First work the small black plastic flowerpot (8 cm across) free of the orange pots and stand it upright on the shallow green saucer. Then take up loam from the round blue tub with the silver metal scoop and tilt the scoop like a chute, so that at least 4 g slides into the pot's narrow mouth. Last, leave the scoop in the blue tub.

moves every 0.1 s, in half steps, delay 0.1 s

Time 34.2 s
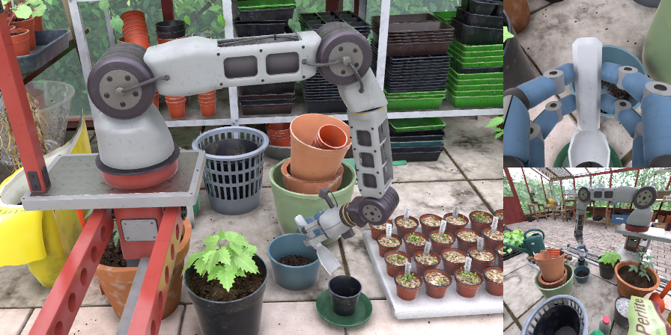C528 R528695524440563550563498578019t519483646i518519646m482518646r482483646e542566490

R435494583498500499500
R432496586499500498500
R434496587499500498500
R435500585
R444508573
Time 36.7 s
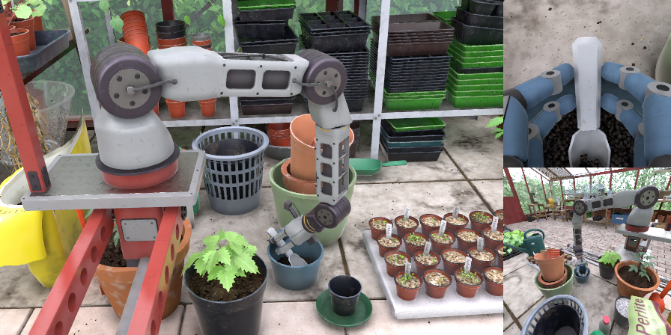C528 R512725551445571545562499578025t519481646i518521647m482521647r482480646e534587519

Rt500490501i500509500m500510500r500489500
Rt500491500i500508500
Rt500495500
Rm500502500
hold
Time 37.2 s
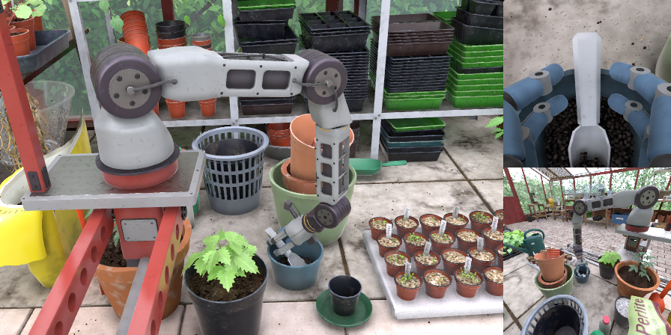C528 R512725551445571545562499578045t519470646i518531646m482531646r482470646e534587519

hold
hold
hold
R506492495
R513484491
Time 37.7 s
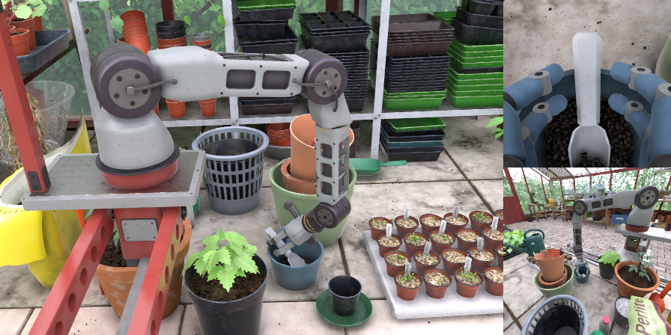C528 R512725551445571545562499578046t519470646i518531646m482531646r482470646e534587519

R521468486
R525450480t500498500i500502500m500502500r500498500
R523428480t500494500i500505500m500505500r500494500
R519412485t500491500i500509500m500508500r500491500
R516404488t500490500i500510500m500510500r500489500
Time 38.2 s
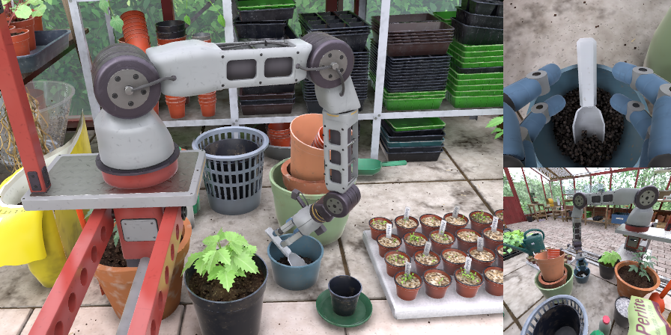C528 R517711547445571545562498578052t519466646i518534646m482534646r482466646e537576515

R512406489
R509426492r500496500
R506452495i500502500
R502478499
hold
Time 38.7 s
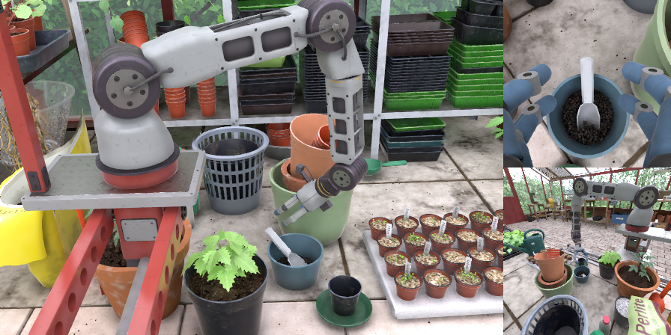C528 R520692544446571545562498578069t519457646i518542646m482542646r482458646e536555512

hold
hold
hold
hold
hold
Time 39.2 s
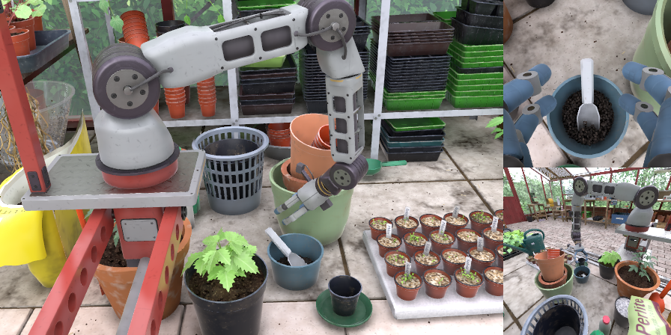C528 R520692545445571545562499578069t519457646i518543646m482543646r482458646e536554512

hold
hold
hold
hold
hold
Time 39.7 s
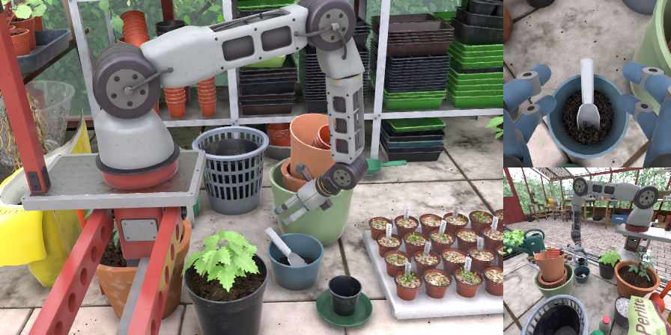C528 R520692545445571545562499578069t519457646i518543646m482543646r482458646e536555512

hold
hold
hold
hold
hold
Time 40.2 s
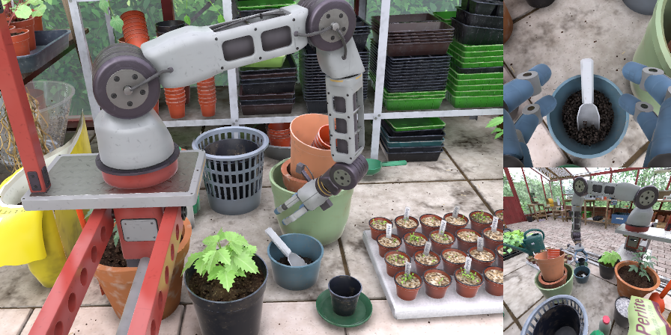C528 R520692545445571545562499578069t519457646i518543646m482543646r482458646e536555512

done
